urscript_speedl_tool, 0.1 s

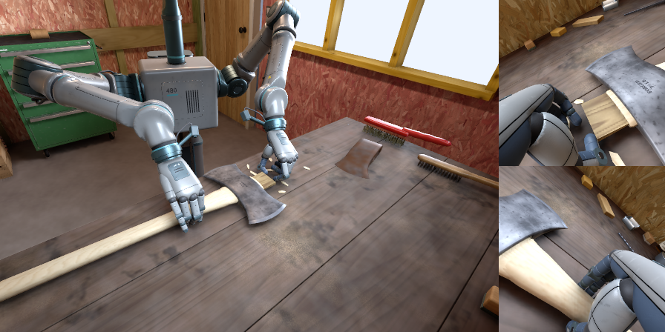R -114 452 458, 0 100 0, 62 0 -78, 36, tips 9 17 122, 20 69 123, 4 67 123, -13 67 119, -28 100 99. L 80 464 612, -22 96 -14, -59 -2 81, 6, tips 26 -30 105, 18 -66 106, 7 -36 87, -8 -31 78, -18 -32 71. Camera 1437, 2 57 82, 100 -4 0

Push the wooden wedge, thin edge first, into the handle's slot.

speedl(in_tool([0.000, 0.000, 0.000, 0.00, 0.00, 0.00]), a=5) # right
rq_move(199) # right
set_thumb([0.000, 0.000, 0.000]) # right
set_index([0.000, 0.000, 0.000]) # right
set_middle([0.000, 0.000, 0.000]) # right
set_ring([0.000, 0.000, 0.000]) # right
set_little([0.000, 0.000, 0.000]) # right
speedl(in_tool([-0.015, -0.002, -0.008, 0.00, 0.00, 0.00]), a=5) # left
rq_move(241) # left
set_thumb([0.000, 0.000, 0.000]) # left
set_index([0.000, 0.000, 0.000]) # left
set_middle([0.000, 0.000, 0.000]) # left
set_ring([0.000, 0.000, 0.000]) # left
set_little([0.000, 0.000, 0.000]) # left
